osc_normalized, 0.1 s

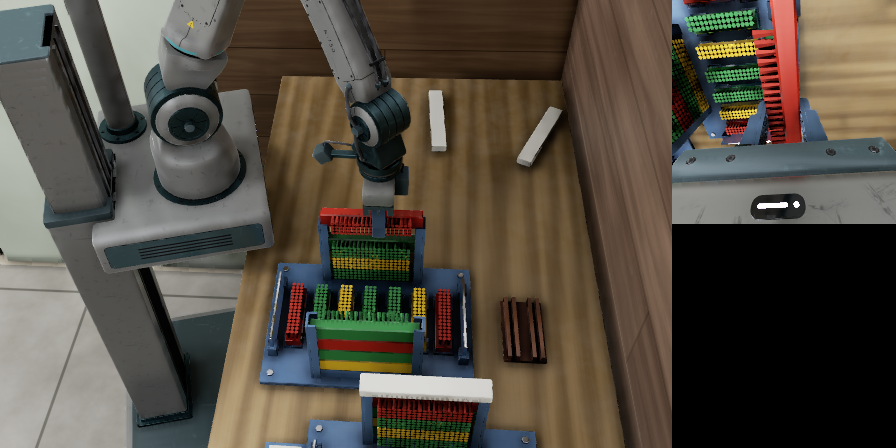R 345 -194 971, 0 0 -100, 25 97 0, 33. Base. Camera 166 -1020 1928, 8 65 -75, 98 -18 -4

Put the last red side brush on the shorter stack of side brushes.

[0.000, 0.000, -0.044, 0.000, 0.000, 0.000, 0.59, 0.000, 0.000, 0.000]
